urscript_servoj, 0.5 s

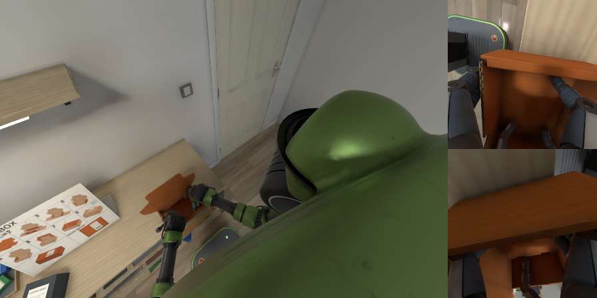R joints -23 -12 91 -8 -38 -140, 408 -50 822, -1 31 -95, -99 10 4, 67, tips 0 -42 145, 12 43 147, -12 41 146. L joints -37 -14 94 -37 -56 -125, 369 81 829, 1 10 -100, 100 9 2, 93, tips 0 56 145, 12 -55 147, -12 -55 147. Torso joints 776. Base. Camera 83 -47 1771, 44 -36 -82, -64 -77 0
servoj([-0.3974, -0.2179, 1.5805, -0.1389, -0.6583, -2.4433]) # right
rq_move(120) # right
set_thumb([0.000, -0.042, 0.145]) # right
set_index([0.012, 0.043, 0.147]) # right
set_middle([-0.012, 0.041, 0.146]) # right
servoj([-0.6538, -0.2469, 1.6439, -0.6423, -0.9855, -2.1782]) # left
rq_move(66) # left
set_thumb([0.000, 0.056, 0.145]) # left
set_index([0.012, -0.055, 0.147]) # left
set_middle([-0.012, -0.055, 0.147]) # left
set_torso([0.776])
set_base([0.000, 0.000, 0.0000])

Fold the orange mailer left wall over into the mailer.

servoj([-0.4003, -0.2129, 1.5389, -0.1511, -0.6218, -2.4296]) # right
rq_move(119) # right
set_thumb([0.000, -0.046, 0.146]) # right
set_index([0.012, 0.034, 0.147]) # right
servoj([-0.5712, -0.2825, 1.6744, -0.6090, -0.9452, -2.2559]) # left
rq_move(68) # left
set_thumb([0.000, 0.054, 0.146]) # left
set_middle([-0.012, -0.055, 0.146]) # left
set_torso([0.775])
set_base([0.000, 0.000, 0.0001])
